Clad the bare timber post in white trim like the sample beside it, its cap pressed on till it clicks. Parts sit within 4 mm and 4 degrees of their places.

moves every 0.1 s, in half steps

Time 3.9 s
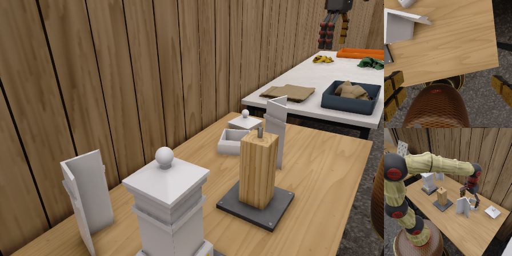C524 R627548513500600500573500568132e680447429

R502498499500500500489
R494506505501492502500
R483520515504480503465
R462540532505462506500
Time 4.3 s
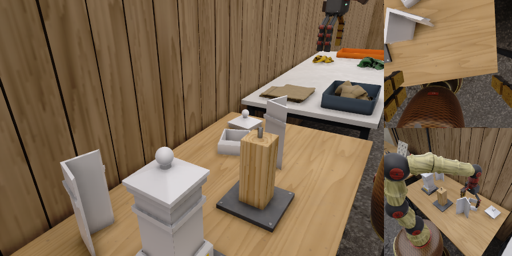C524 R624551516499600501566500575132e679447431

R441562547507442510460
R428576558506430513460
R423580561506424513460
R420578563505424515500
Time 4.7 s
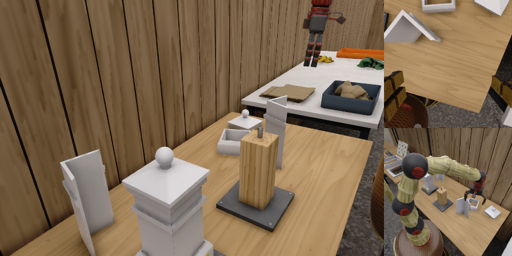C524 R609567528491600501521501598131e669451446

R417576562504426516500
R416576560502426517460
R413578559501426515460
R415584554498426514460
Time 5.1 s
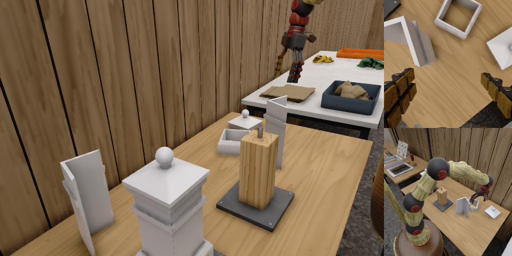C524 R591584540483598493468501595101e656462467

R419588547496426515460
R423594539496426513460
R428600530495426512460
R429606524494426510460
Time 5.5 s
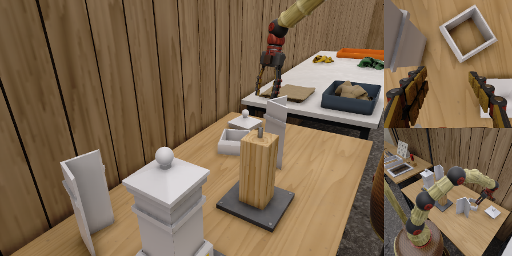C524 R575604548483596478424502565064e640481487

R432608521494428510465
R441606512493438508500
R455600500494452505500
R471580492497472504500
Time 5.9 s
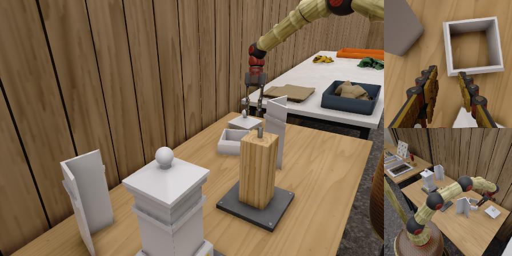C524 R563626550491594467404501529034e626506500

R487554488502488504500
R496528488502496504500
hold
hold
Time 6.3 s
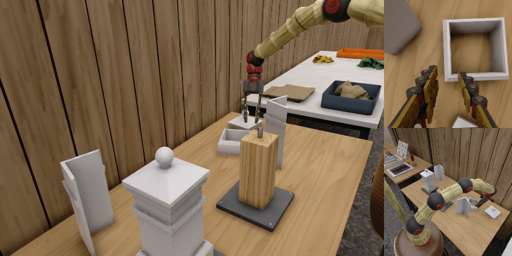C524 R562632549491594467403500526034e624511501

hold
hold
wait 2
R504492498
hold
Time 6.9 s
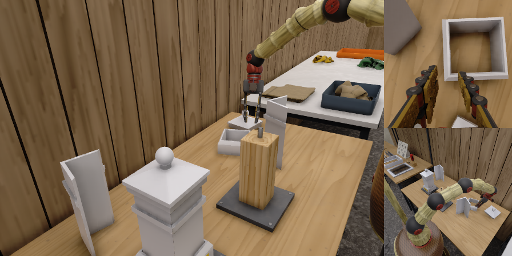C524 R562632549491594467403500526034e624511501

R504494498
hold
hold
R502510495
R501526488500500500497
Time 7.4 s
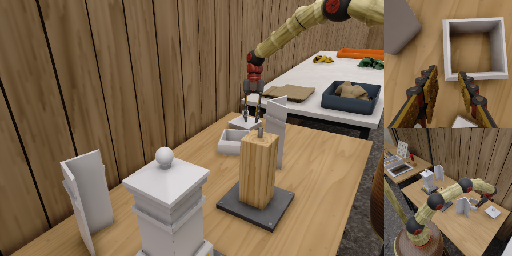C524 R562632549491594467403500526034e624511501

R498542483499500498500
R497548481499500498495
R497550481
R498546483
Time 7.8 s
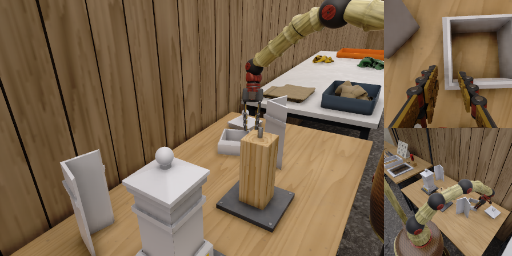C524 R561643545492594466403501526031e621516502

R499534485501500502497
R500526487
R501514493
hold
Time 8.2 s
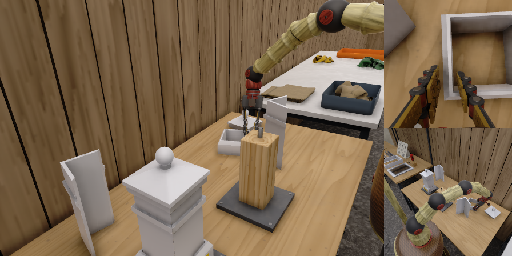C524 R560649543492594466403500526028e620519502

hold
R502494499500500500472
R502496499
hold
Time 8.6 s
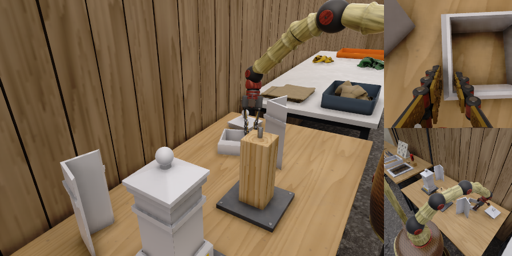C524 R560649543492594466403501526021e620519502

hold
hold
hold
hold
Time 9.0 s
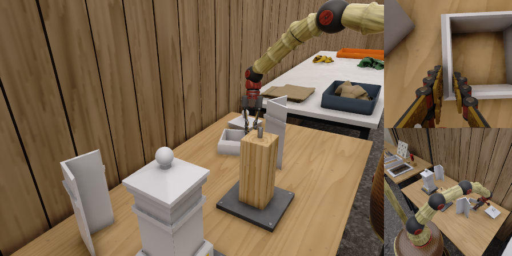C524 R560649543492594466403501526016e620520502

hold
hold
hold
R501478497
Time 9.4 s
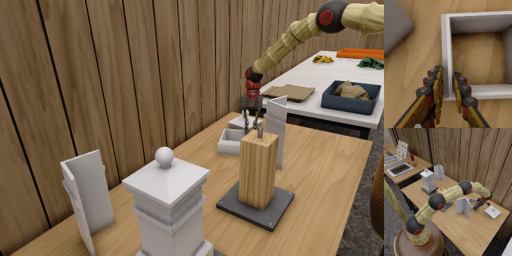C524 R560649543492594466403501525015e620520502

R501454493
R491422478501502502500
R486400458501504502500
R477390445500504500500
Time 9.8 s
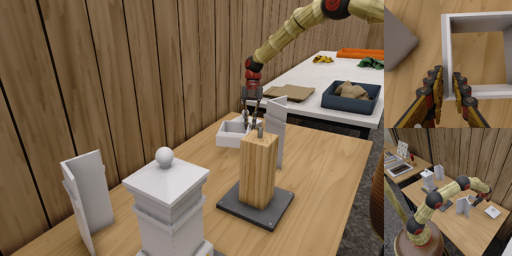C524 R559637539491594468404500527015e621508496

R472390436498504501500
R470394432498504501500
R470392432498506501500
R475392428496506502500
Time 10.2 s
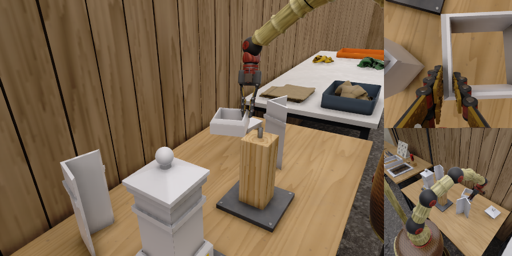C524 R552612523490594468405501531015e623492484

R479394423496506502500
R488400419498506501500
R495402413498506501500
R503408407497506504500
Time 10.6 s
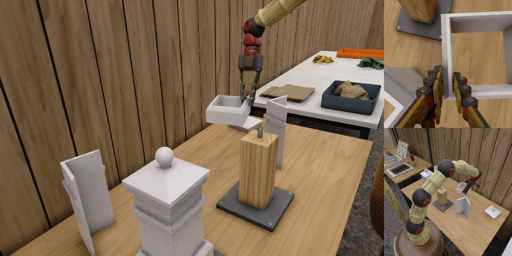C524 R549593505489594469407501536015e628478471

R510412403497506504500
R520420401498506501500
R524424396497506499500
R532432394498506501500
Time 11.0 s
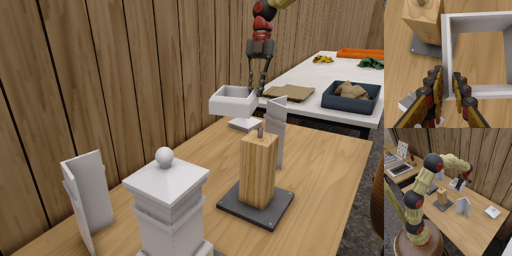C524 R552579487487594469408500540015e638465455

R538436394498506501500
R542440392496506502500
R542442392496506502500
R542452392498508501500
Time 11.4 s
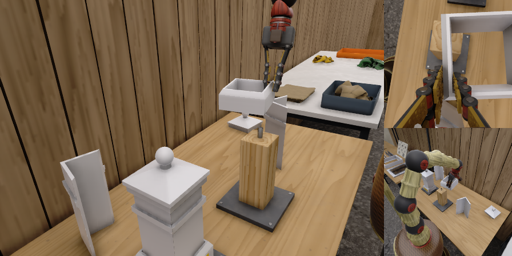C524 R561567462485594470411500545015e653455440

R542464392498510501500
R538494398498516501500
R532524412496520502500
R525554438496518500500
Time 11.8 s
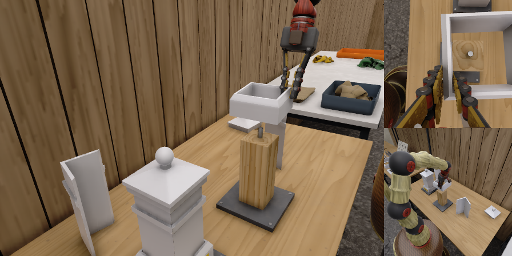C524 R568568442481594472417500555015e666451430

R515566463498512501500
R505560484498506501500
R504540496
R503518501
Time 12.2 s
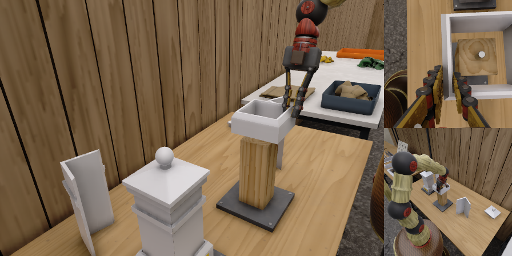C524 R569580439481594472419501558015e663453431

hold
hold
hold
R504506500
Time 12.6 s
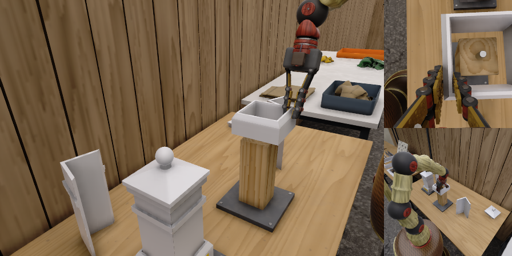C524 R569580439481594472419501558015e663453431

R504520500
R504534500499502503500
R503542501
R504554500
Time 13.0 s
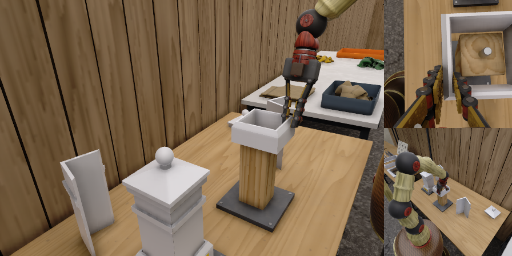C524 R569589439480594472419501559015e659455432

R504566500e452520515
R502582499501500502500e440528519
R502592499e431536523
R504600500
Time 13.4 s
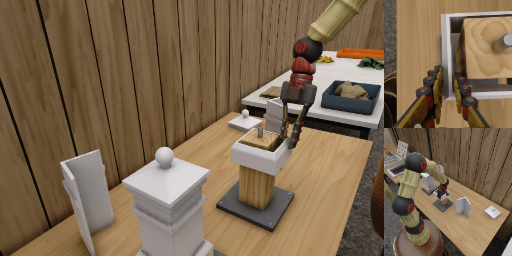C524 R569608439480594472419501559015e648460436

R503598501
R504600500
R503598501
R503594501
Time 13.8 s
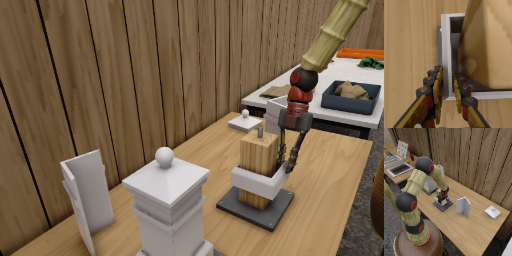C524 R569629439480594472419501559015e634472441

R503586501
R503566501
R502546499
R502526499
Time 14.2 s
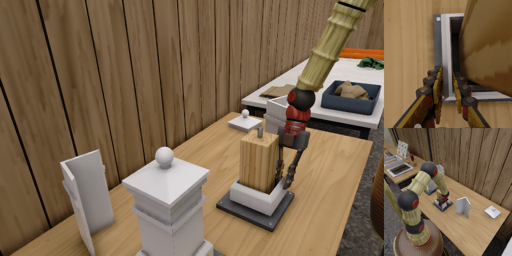C524 R569643439480594472419501559015e627483443

R504518500
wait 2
R502498499
hold
R503496501
